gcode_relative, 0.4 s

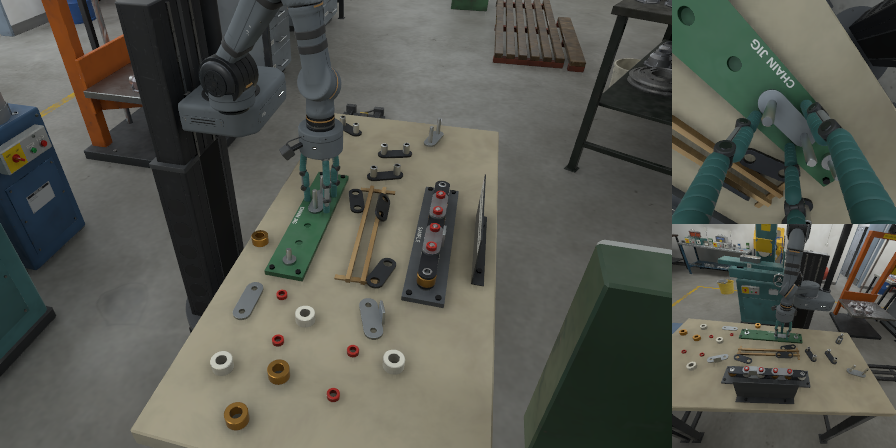R 359 -177 876, 0 0 -100, -100 0 0, 62. Base. Camera 652 -1127 1581, -21 76 -62, 97 26 -1

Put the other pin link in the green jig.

G91 G1 X1.1 Y1.8 Z13.0 A0.0 B0.0 C0.0 S68.1
